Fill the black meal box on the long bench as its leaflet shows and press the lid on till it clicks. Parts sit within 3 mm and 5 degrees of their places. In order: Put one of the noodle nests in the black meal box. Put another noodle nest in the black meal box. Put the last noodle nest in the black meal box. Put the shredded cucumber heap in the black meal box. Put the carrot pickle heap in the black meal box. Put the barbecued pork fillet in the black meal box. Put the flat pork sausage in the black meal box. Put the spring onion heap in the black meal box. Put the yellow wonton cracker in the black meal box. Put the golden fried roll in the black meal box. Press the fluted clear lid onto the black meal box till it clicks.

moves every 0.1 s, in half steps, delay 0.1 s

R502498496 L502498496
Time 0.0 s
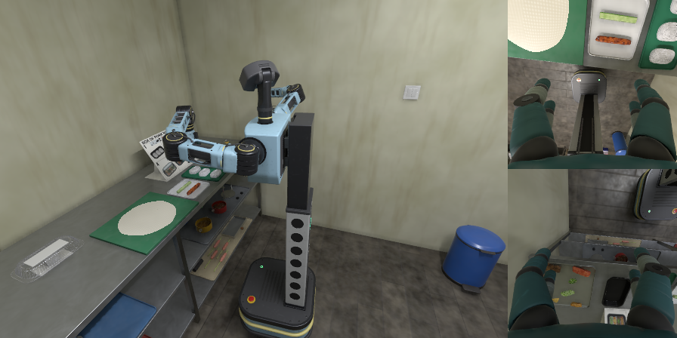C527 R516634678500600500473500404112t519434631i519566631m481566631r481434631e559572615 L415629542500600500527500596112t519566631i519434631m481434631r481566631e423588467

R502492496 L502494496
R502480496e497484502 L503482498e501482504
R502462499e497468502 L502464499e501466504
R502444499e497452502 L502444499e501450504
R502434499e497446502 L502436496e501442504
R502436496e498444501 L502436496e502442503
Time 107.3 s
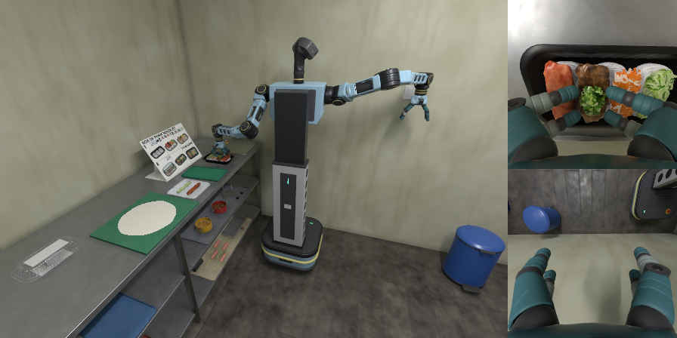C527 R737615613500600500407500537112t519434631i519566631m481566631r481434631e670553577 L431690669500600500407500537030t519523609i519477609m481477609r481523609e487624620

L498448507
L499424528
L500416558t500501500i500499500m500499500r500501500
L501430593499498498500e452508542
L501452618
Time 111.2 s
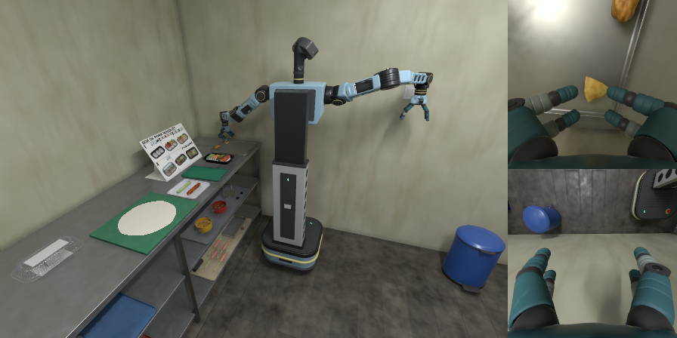C527 R737615613500600500407500537112t519434631i519566631m481566631r481434631e670553577 L432692761500600500405500530032t519524609i519476609m481476609r481524609e467618697

L500544503
L500530500
hold
L499504498
Lt500495500i500505500m500505500r500495500
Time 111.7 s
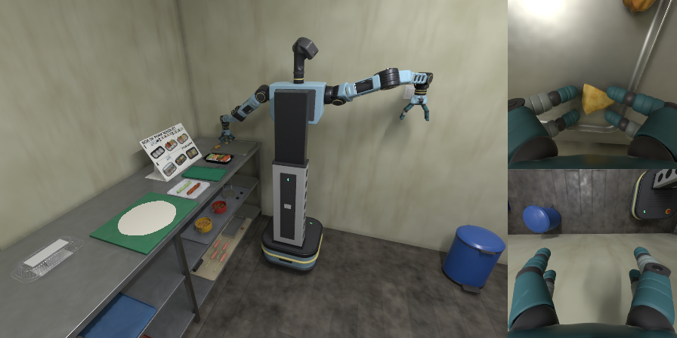C527 R737615613500600500407500537112t519434631i519566631m481566631r481434631e670553577 L432699762500600500404500528032t519524609i519476609m481476609r481524609e469618700

hold
Lt500495500i500505500m500505500r500495500
Lt500495500i500505500m500505500r500495500
Lt500495500i500505500m500505500r500495500
Lt500495500i500505500m500505500r500495500
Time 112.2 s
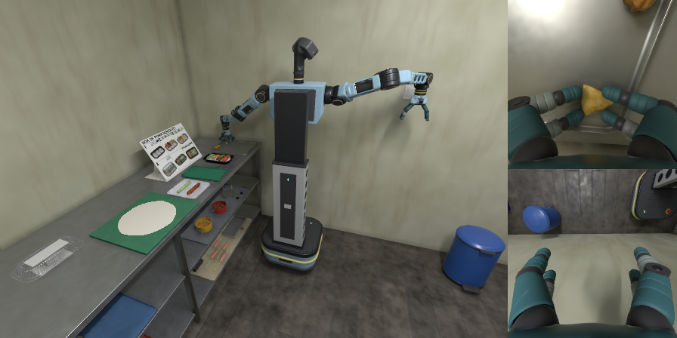C527 R737615613500600500407500537112t519434631i519566631m481566631r481434631e670553577 L432699762499600500404499528018t519517609i519482609m481483609r481518609e469618700

Li500505500m500505500r500495500
Lt500499499i500501499m500501499r500498498
Lt500497497i500503497m500504497r500496496
Li500504497r500495496
Lm500505497
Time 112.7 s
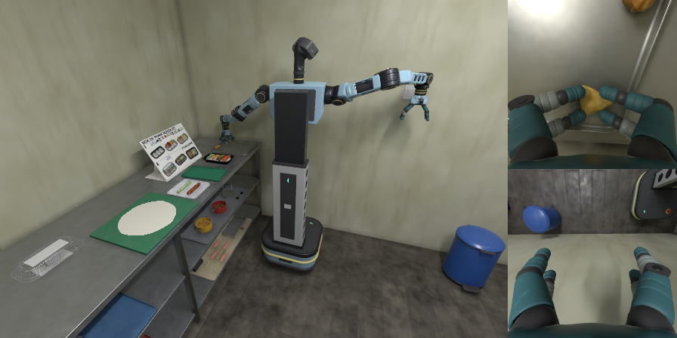C527 R737615613500600500407500537112t519434631i519566631m481566631r481434631e670553577 L432698762499600500404499528015t519515609i519484609m481484609r481516610e469618700

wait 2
L499476498
L498450497
L496416488
L496398472500502497500e457498432
L493396442500504497500e454500412
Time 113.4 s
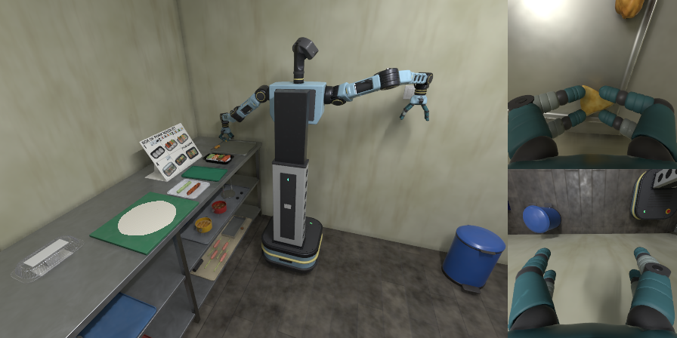C527 R737615613500600500407500537112t519434631i519566631m481566631r481434631e670553577 L432690761499600501404499528015t519515609i519484609m481484609r481516610e464618692

L489408415e462506395
L485432390499504498500
L483456374497504500500
L481476365497504500500
L480488361497504500500
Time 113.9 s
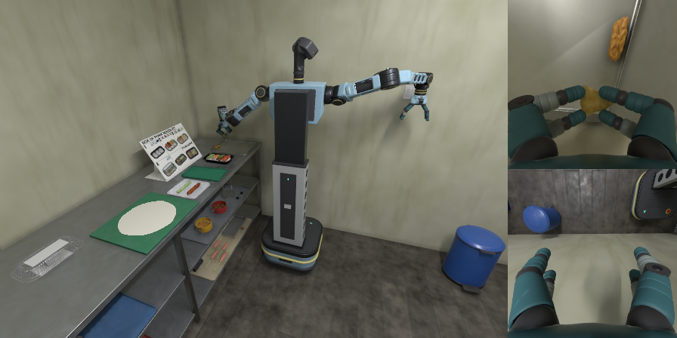C527 R737615613500600500407500537112t519434631i519566631m481566631r481434631e670553577 L430675742500600501405499531014t519515609i519484609m481484609r481516610e459620668

L479494359497504500500
L479498359497504500500e524508388
L480500361497504500500
L480502361
L480502361497504500500
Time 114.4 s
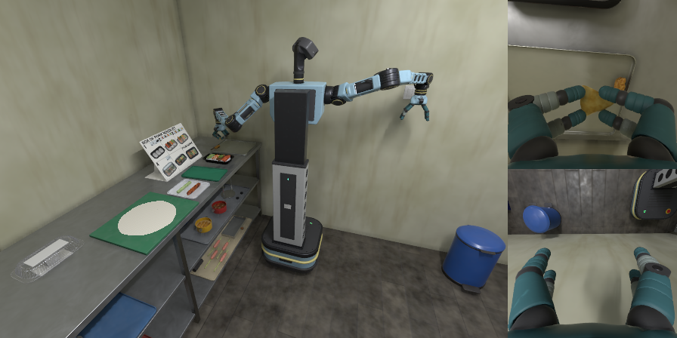C527 R736615613500600500407500537112t519434631i519566631m481566631r481434631e670553577 L427673717500600501406499533014t519515609i519484609m481484609r481516610e462622649

L480502361
L481506362499504498500
L482510367499504498500e550488421
L484520378e556506441
L486530394498504501500e554514458
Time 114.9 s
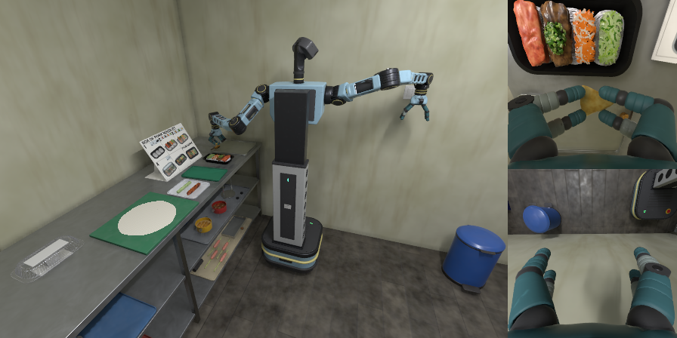C527 R737615613500600500407500537112t519434631i519566631m481566631r481434631e670553577 L423674686500600501407500536015t519515609i519484609m481484609r481516610e473619627

L490542422e542514475
L493546449
L496536475
L497520490
hold
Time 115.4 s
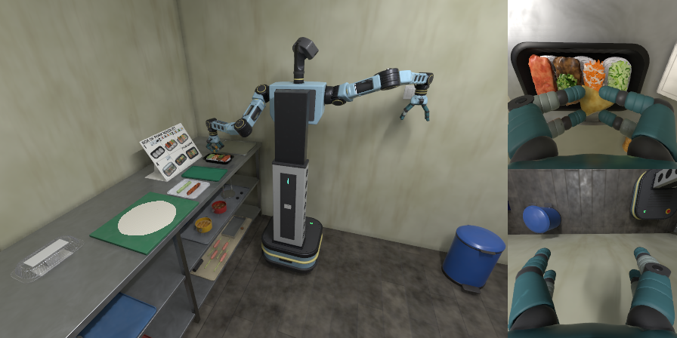C527 R737615613500600500407500537112t519434631i519566631m481566631r481434631e670553577 L421681673500600501407500537015t519515609i519484609m481484609r481516610e479621623

hold
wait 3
L500502503
L499502506
hold
Lt500498499m500506496
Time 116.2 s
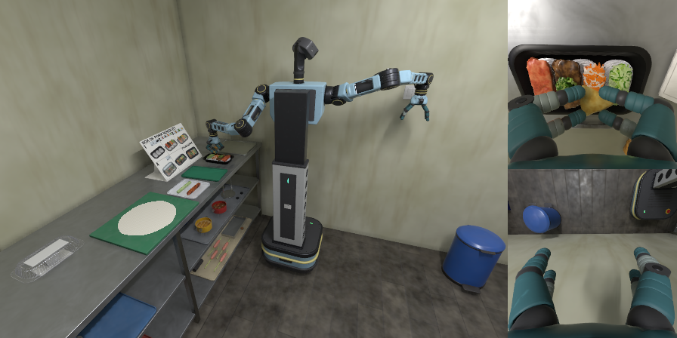C527 R737615613500600500407500537112t519434631i519566631m481566631r481434631e670553577 L421682673500600500407500537015t519515609i519484609m481484609r481516610e479622623

hold
hold
L498518501
L498536501
L498544501
